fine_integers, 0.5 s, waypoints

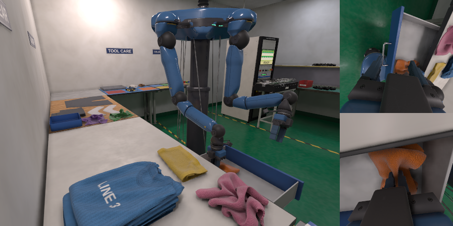R 356 86 694, 0 0 -100, -77 -64 0, 13. L 340 390 881, 32 -28 -90, 56 -71 42, 74. Base. Camera 1220 -73 1278, -95 -11 -29, -11 99 -1
35562,8595,69406,28414,-13387,33,1321,34042,38966,88076,25831,9231,3018,7354,0,0,0

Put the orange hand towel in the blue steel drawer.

35434,8244,68155,28476,-13359,211,2814,34050,38974,88074,25832,9233,3009,7354,-14,-2,9
